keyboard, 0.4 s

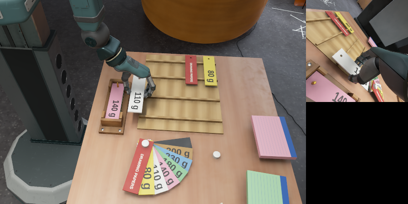R -44 680 623, -3 99 -13, 100 2 -6, 39, tips 15 20 124, 21 73 125, 4 74 126. Base. Camera 1583, 1 76 65, 100 -1 0

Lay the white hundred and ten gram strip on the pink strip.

> a47 r4 w3 x14
